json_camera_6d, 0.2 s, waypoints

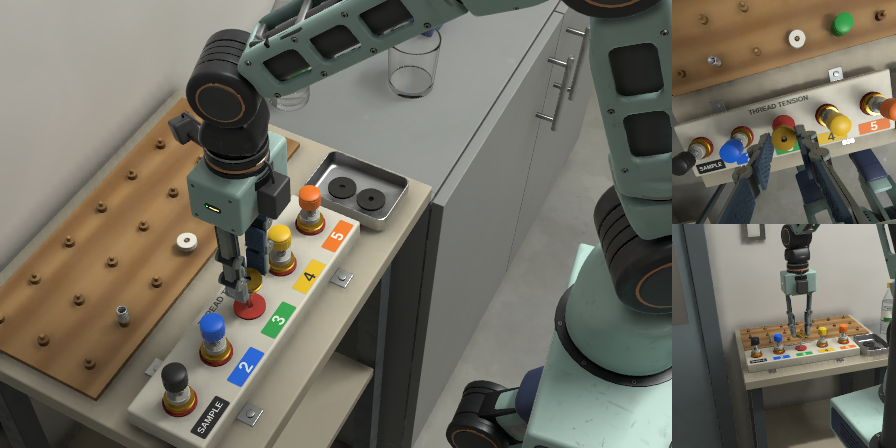R -99 52 1095, -1 65 76, 47 -66 58, 32. Camera 961, 1 -65 -76
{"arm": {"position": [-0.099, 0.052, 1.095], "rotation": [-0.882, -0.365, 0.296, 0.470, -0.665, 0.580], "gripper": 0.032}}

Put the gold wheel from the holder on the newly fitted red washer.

{"arm": {"position": [-0.099, 0.062, 1.105], "rotation": [-0.882, -0.366, 0.296, 0.470, -0.665, 0.580], "gripper": 0.025}}
